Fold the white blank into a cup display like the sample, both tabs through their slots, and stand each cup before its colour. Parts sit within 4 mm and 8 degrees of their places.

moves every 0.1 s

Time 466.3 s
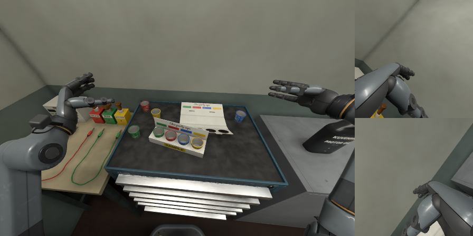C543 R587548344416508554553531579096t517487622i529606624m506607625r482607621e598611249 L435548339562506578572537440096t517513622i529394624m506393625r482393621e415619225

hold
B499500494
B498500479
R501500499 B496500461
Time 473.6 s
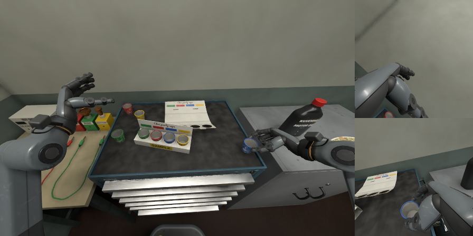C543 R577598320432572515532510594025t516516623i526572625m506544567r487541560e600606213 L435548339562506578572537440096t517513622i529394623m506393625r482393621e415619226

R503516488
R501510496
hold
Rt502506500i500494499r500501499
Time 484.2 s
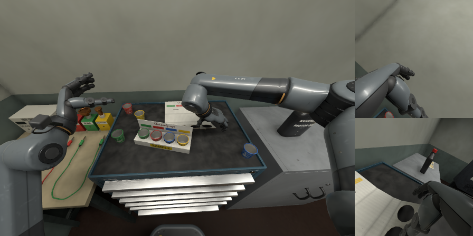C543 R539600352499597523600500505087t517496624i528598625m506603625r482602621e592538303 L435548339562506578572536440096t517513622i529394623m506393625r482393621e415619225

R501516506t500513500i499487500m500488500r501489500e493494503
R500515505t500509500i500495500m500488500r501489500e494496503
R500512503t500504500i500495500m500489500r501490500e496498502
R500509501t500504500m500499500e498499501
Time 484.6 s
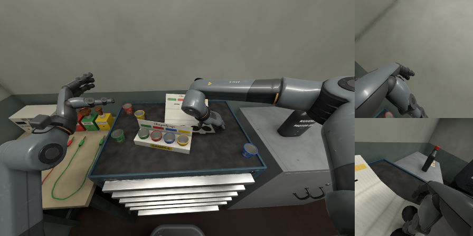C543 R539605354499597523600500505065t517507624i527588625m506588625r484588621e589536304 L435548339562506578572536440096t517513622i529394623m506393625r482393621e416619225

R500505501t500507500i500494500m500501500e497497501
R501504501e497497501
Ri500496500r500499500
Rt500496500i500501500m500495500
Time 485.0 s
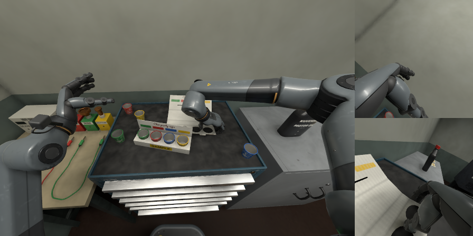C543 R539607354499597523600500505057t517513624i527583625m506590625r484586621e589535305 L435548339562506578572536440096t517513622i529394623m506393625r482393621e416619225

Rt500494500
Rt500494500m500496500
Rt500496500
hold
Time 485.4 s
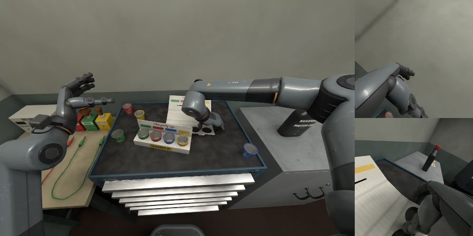C543 R540607354499597523600500505062t517507624i527585625m506586625r484586621e589535305 L435548339562506578572536440096t517513622i529394623m506393625r482393621e415619225

Rt500499500
Rt500501500
Rt500496500i500505500m500504500r500504500
Rt500490499i501510500m500510500r499510500
Rt500485499i501513500m500513500r499513500
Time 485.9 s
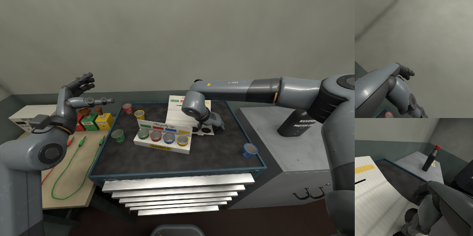C543 R540607354499597523600500505075t517501624i528592625m506592625r483592621e589536305 L435548339562506578572536440096t517513622i529394623m506393625r482393621e415619225

Rt500486499
Rt500495500
Rt500501501
R500499500
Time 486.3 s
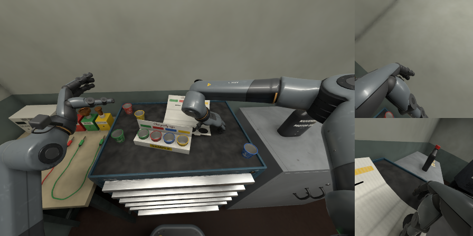C543 R540607354499597523600500505090t517492623i528599625m506599625r483599621e589536305 L435548339562506578572536440096t517513622i529394623m506393625r482393621e415619225

Rt500502500
R500499499499501500500t500502500
R499501499495503500500
R499502499491504500500e492499504
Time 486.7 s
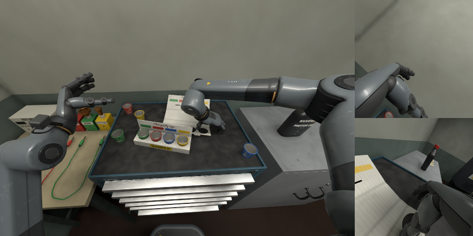C543 R539607353499598518600500502088t517495624i528599625m506599625r483599621e588536305 L435548339562506578572537440096t517513622i529394623m506393625r482393621e415619226

R499502499488506500500e488494505
R499501499487507500500e486493505
R500501499488506500500e486494505
R500501499490505500500e488495504
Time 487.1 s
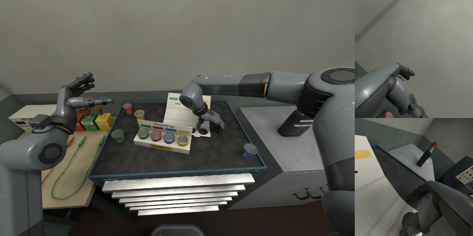C543 R539607352500600500600500493088t517495624i528599625m506599625r483599621e582533307 L435548339562506578572536440096t517513622i529394623m506393625r482393621e416619225

R500501499494503500500
hold
hold
R501500500
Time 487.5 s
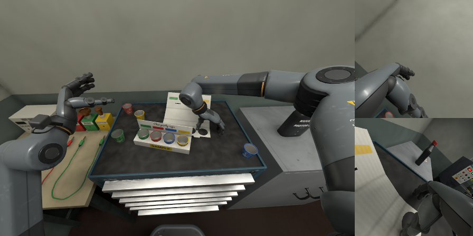C543 R539608352500600496600500491088t517495624i528599625m506599625r483599621e580533308 L435548339562506578572536440096t517513622i529394623m506393625r482393621e415619225

R506500499
R513500498
R518500497
R520500496
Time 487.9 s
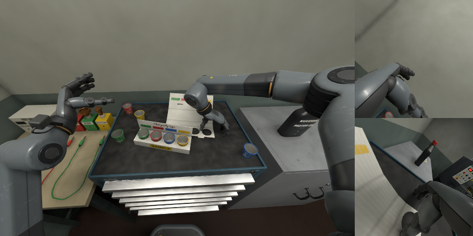C543 R545608351500600496600500491088t517495624i528599625m506599625r483599621e584532306 L435548339562506578572536440096t517513622i529394623m506393625r482393621e415619225

R520500496
R519499496
R517500497
R515500497
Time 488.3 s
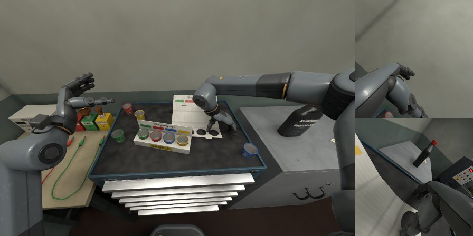C543 R553608350500600497600500491088t517495624i528599625m506599625r483599621e591531302 L435548339562506578572536440096t517513622i529394623m506393625r482393621e415619225

R509500498
hold
hold
hold
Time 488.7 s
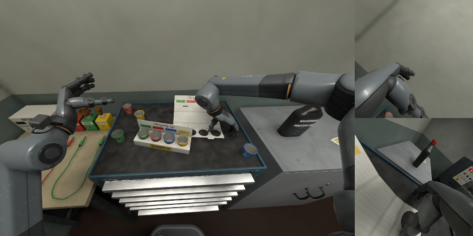C543 R554608349500600496600500491088t517495624i528599625m506599625r483599621e592531301 L435548339562506578572536440096t517513622i529394623m506393625r482393621e415619225

hold
R500499501
R500498503
R500496504
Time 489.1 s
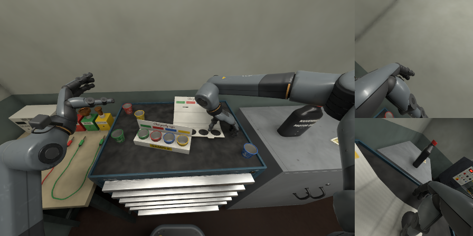C543 R554607350500600496600500491088t517495624i528599625m506599625r483599621e592531301 L435548339562506578572537440096t517513622i529394623m506393625r482393621e415619225

R500494505
R500491504
R500489503
R500488501
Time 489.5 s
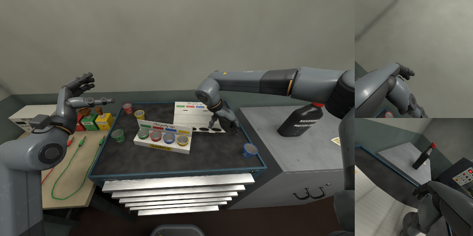C543 R554603351500600496600500491088t517495624i528599625m506599625r483599621e592529301 L435548339562506578572536440096t517513622i529394623m506393625r482393621e415619225

R499488500
R494492498500499500500
R489496496500498500500
R488499495500497500500
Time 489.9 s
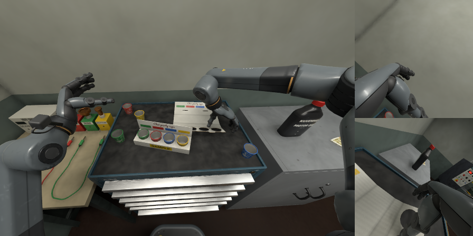C543 R551600350500600496600500493088t517495624i528599625m506599625r483599621e591528301 L435548339562506578572536440096t517513622i529394623m506393625r482393621e415619225

R490500496500497500500
R494500497
hold
hold
hold
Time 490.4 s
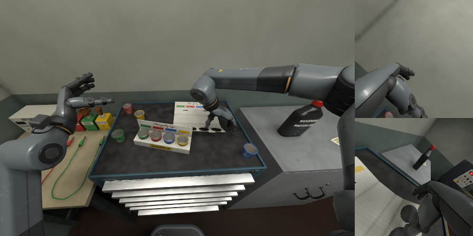C543 R549600349500600496600500495088t517495624i528599625m506599625r483599621e590528302 L435548339562506578572536440096t517513622i529394623m506393625r482393621e415619225

R499504497
R498507495
R499510495
R500512498
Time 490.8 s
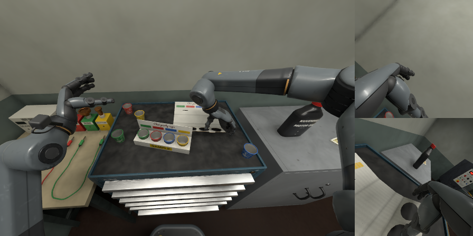C543 R548603348500600496600500495088t517495624i528599625m506599625r483599621e590529302 L435548339562506578572536440096t517513622i529394623m506393625r482393621e416619225

R500512499
R500510499
R500506500
R500504500
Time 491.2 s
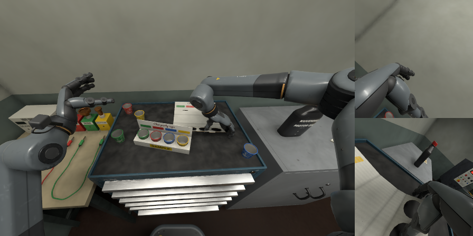C543 R548607348500600496600500495088t517495624i528599625m506599625r483599621e590531303 L435548339562506578572536440096t517513622i529394623m506393625r482393621e415619225

hold
hold
hold
Rt500505500i499494500m500495500r500495500
Rt500511500i499489500m500489500r501490500
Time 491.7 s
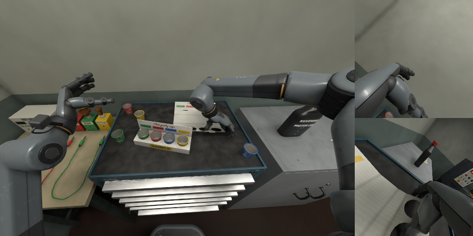C543 R548608348500600496600500495082t517497624i528595625m506596625r483597621e590531303 L435548339562506578572536440096t517513622i529394623m506393625r482393621e415619225

Rt500509500i499492500m500494500r501494500
Rt500504500i500499500m500499500r501494500
Ri500498500m500498500r500499500
Rt500501500i500499500m500499500r500496500
Rt500506500i500496500m500498500
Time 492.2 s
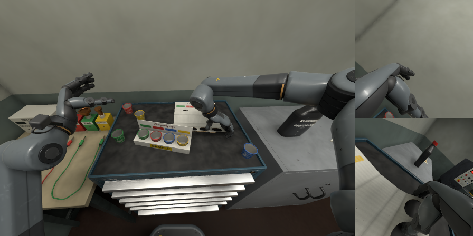C543 R548608348500600496600500495069t517504624i527589625m506590625r484589621e590531303 L435548339562506578572536440096t517513622i529394623m506393625r482393621e415619225

Rt500501500i500498500m500498500r500499500
Rt500501500m500499500r500499500
Rt500504500i500497500m500497500
Rt500500499i500499500m500500499
Rt500504500i500497500m500498500
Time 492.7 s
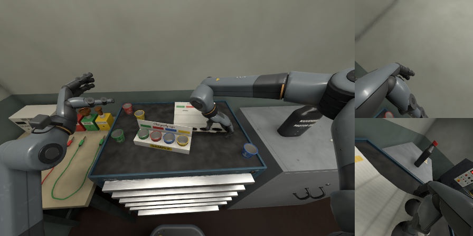C543 R548608348500600496600500495063t517508624i527586625m506588625r484587621e590531303 L435548339562506578572536440096t517513622i529394623m506393625r482393621e415619225

Rr500495500
Ri500497500m500498500r501493500
hold
R503500498500501500500t500501500i500498500
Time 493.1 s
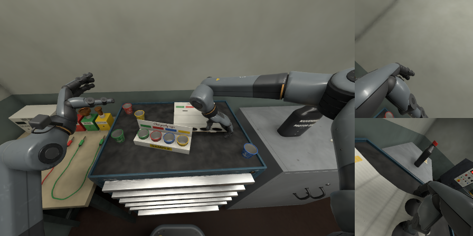C543 R548608348500600496600500495060t517509624i527585625m506587624r484581621e590531303 L435548339562506578572536440096t517513622i529394623m506393625r482393621e415619225

R508500496500502500500
R514500494500504500500t500501500i500499500
R518500492500505500500t500501500
R520500491500505500500t501500500e512494490
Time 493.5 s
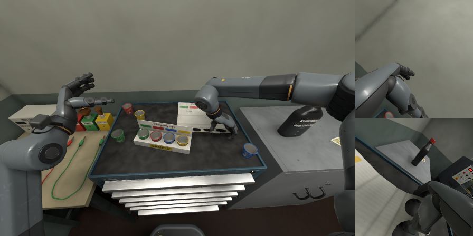C543 R554608345500600497600500490061t517509624i527585625m506586624r484581621e594531300 L435548339562506578572536440096t517513622i529394623m506393625r482393621e415619225

R520500490500505500500e513495489
R518499491500505500500
R515499492500504500500t499500500
R510500495
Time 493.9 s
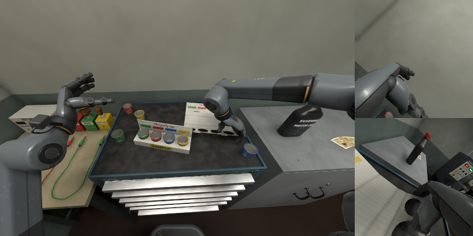C543 R562607342499600497599501483061t517508624i527585625m506586624r484581621e599529296 L435548339562506578572536440096t517513622i529394623m506393625r482393621e415619225

hold
Rt500501500
hold
hold
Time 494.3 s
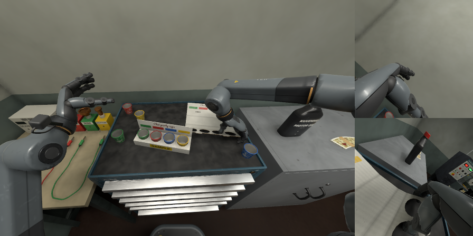C543 R563608341499600497599500483062t516508624i527585625m506586624r484581621e600529295 L435548339562506578572536440096t517513622i529394623m506393625r482393621e415619225

R500500500500501500500 Lm500501500
Lm500515500r501508501
Lm500547486r503537497
Li500501500m500555466r505562472
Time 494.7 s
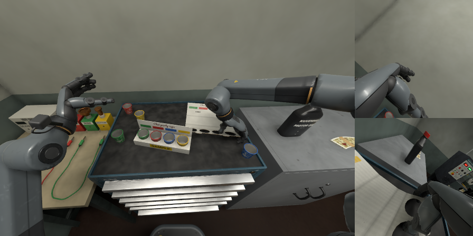C543 R562608341499600497598500482061t516508624i527585625m506586624r484581621e600529295 L435548339562506578572536440093t517513622i529394623m506412623r483405622e415619225

Lm500543454r504556453
Lm500519464r502529451
hold
Lm500502494r500500490
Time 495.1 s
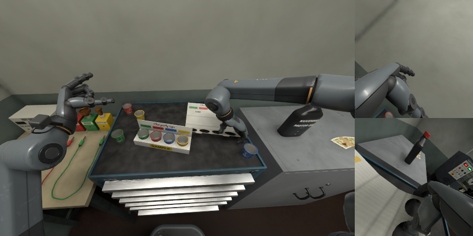C543 R562608341499600497598500482061t516508624i527585625m506586624r484581621e600529295 L435548339562506578572536440071t517513622i529395624m506455577r487460570e415619225

Lr500500497
L500500504499500501500t500495502i499510502r500500498
Rt500499500i500499500 L501500512498501503500t500489502i498516502
Ri500501500m500501500r500501500 L503501518496501505500i499515501
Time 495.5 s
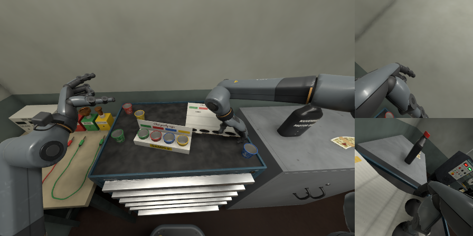C543 R562608341499600497598500482062t516508624i527585625m506586624r484581621e600529295 L435548341562508578570537439062t517508623i528404625m506456575r487460567e414619229

R500500500t500498500i500502500m500502500r500502500 L505503522494501507500t500489501i499511500
Rt500497500i500503500m500503500r500503500 L508503523493502509500t500489500i499510500
R501499500t500497500i500504500m500504500r500504500 L511504523492502511500t500490500i499511500
R502498500t500492500i501509500m500508500r499513500 L513505522492502512500t500491500i499511500
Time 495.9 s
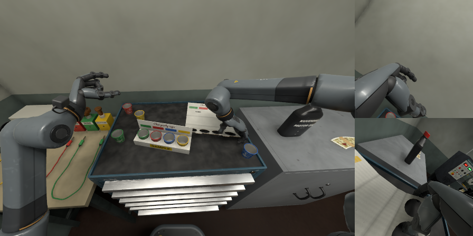C543 R563608341499600497598500482067t516505624i527588625m506589624r484583621e600529295 L439550351562524575564539434041t517495624i527419625m506456575r487460567e406615241

R501496500t500490500i501510500m500509500r499515500 L514505522491503512500t500490500i499511500
R501492500 L514505522491503511500t500491500i499513500
R500486500 L514505521492502511500t500492500i499513500e490483533
R500479500t501499500 L514505520492502510500t500492499i500507499e494485531
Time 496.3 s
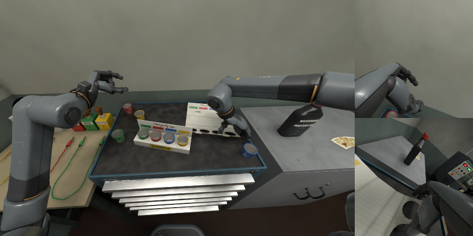C543 R563604341499600497598500482086t516495624i528598625m506598624r483598621e601528294 L445553360559543568555540426023t517484624i525434626m506456575r487460567e400607255

R500472500 L514505519493502509500t500490499i500506499
R500476500e499486495 L511504513495501507500t500489500
R500488500 L505502505t500490500i500502500
Lt500498499i500504499
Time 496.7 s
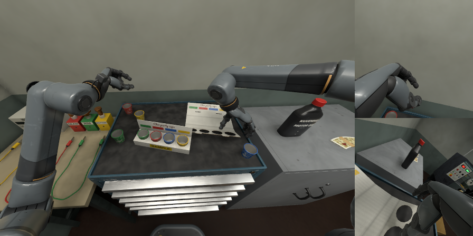C543 R563595341499600497598501482086t517495624i528598625m506598624r483598621e601523292 L449555366555554563549540423008t517473624i525439625m506456575r487460567e398603263

L500500500t501488496i499515495m500500497r500499498
Lt500497500i500500501m500500499r500499500
R501499505499497500500t500506500i499494500m500494500r500495500 L508499501500500501500t501493499i500504499m500500499r500500499
R501497513499491502500t500511500i499489500m500488500r501490500 L520498501498501503500t499505502i501491503m500500502r500500501
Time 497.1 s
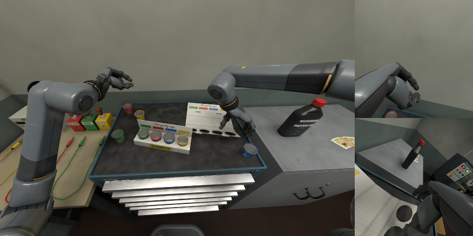C543 R563595342499600496599500484084t517496624i528597625m506597624r483597621e601523292 L450555366555554563549540423000t517466622i524444624m506456574r487459566e399602264

R501495519499486504500t500512500i499488500m500488500r501489500 L531497501496501505500t499501500i500498500m500500501e506490525
R502495522500483505500t500511500i499488500m500488500r501489500 L537499502495501507500t499502501i500495501r500500501e509488531
R503496522500482505500t500511500i499488500m500488500r501489500 L540501502494502508500e511486533
R502496521499482505500t500511500i499488500m500488500r501488500 L542502502494502508500i500498501e514484534
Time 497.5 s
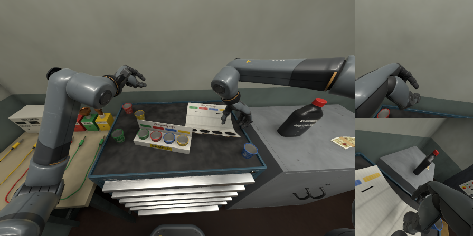C543 R564593350494600494599507508054t517511624i527581625m506581625r484583621e601523291 L465555367551564558544538419003t517468623i525440624m506456575r487459567e402597277

R501496520499483505500t500510500i499489500m500489500r501488500 L542503502494502508500e517483534
R501497519500483505500t500509500i499495500m500495500r500495500 L542505501493502509500e517481533
R502497518500482505500t500498500i500499500m500499500r500495500 L542507501494502508500e512474530
R502496518500482505500t500508499i499494499m500497500 L541509502495501507500e509467528
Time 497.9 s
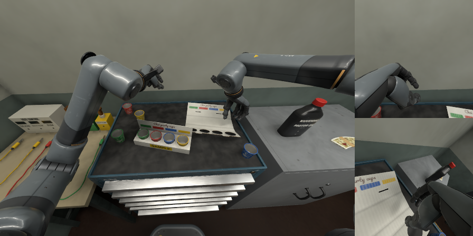C543 R564591359489599490593514533035t517520624i526572625m506572625r485573621e603523289 L484558367544575550537535414003t517468623i525440625m506456575r487460567e409588291

R501497518499483505500t500501500i500498500m500498500 L540511502496501505500e507469524
R501497518499483505500t500506499i500497499 L539512501498501503500e511472521
R501498517500482505500t501514497i499493499m500495499 L538513501499500501500e514475519
R501498517500482505500t500501500i500501500m500500501 L538514501e515477517
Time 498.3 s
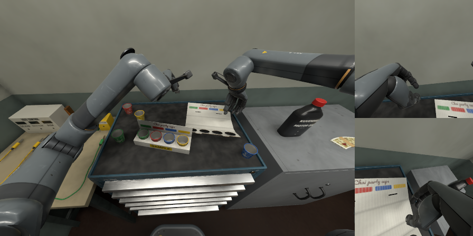C543 R565590366485598485580521557025t517526623i525567624m506569624r485571621e605524289 L501563368540579547535534413003t517468623i525440625m506456575r487460567e413576300

R501498518499483505500m500501500 L538516501e517479516
R501498518499483505500 L538518501e519479515
R500498519500482505500 L536519501e521480514
R500498519500482505500t500498500 L535520501e523480513
